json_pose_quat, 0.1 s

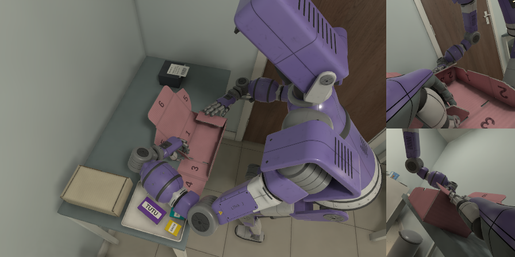R 352 -190 726, 25 68 -70, 37 60 71, 29, tips 56 104 74, 26 143 97, 4 153 102, -18 145 98. L 425 73 794, -34 -23 -91, 25 91 -33, 15, tips 15 -31 124, 21 -61 125, 4 -61 125, -12 -58 122. Base. Camera 236 501 1670, 18 -53 -83, -95 -32 -1
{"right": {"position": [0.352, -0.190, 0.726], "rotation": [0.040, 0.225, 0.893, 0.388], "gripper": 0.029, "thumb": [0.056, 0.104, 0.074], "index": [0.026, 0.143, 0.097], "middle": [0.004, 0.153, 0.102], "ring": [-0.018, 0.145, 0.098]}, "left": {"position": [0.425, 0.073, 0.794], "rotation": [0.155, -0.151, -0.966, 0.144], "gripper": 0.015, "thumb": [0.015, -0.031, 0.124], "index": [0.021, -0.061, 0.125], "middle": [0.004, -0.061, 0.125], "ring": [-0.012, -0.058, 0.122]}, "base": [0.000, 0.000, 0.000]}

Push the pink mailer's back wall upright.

{"right": {"position": [0.351, -0.190, 0.712], "rotation": [0.028, 0.235, 0.902, 0.360], "gripper": 0.014, "thumb": [0.055, 0.104, 0.074], "index": [0.018, 0.121, 0.114], "middle": [0.006, 0.140, 0.115]}, "left": {"position": [0.426, 0.072, 0.793], "rotation": [0.156, -0.151, -0.966, 0.144], "gripper": 0.008, "thumb": [0.015, -0.035, 0.124], "index": [0.021, -0.056, 0.125], "middle": [0.004, -0.056, 0.125], "ring": [-0.012, -0.054, 0.122]}}
